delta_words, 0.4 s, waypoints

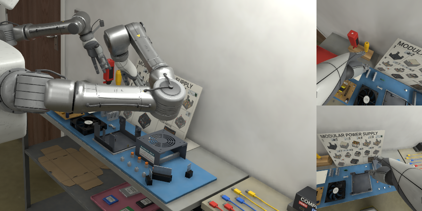R -104 617 1563, -44 84 31, 90 40 19, 59, tips 26 89 116, 37 158 100, 6 170 105, -25 160 101. L -191 665 1869, 43 71 -56, -11 -58 -81, 57, tips 26 -88 116, 37 -155 105, 6 -169 105, -25 -160 101. Base. Camera 922, 4 41 91, 100 -9 0

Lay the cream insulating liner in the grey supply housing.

R left 51 down 42 away 131 tipaway 4 cw 13 tipleft 11 open 1t500499501i500500500m500500500r500500500 L left 52 down 55 away 61 tipnear 17 ccw 18 tipright 4 open 1t500500500i500497496m500500500r500500500 B500500500
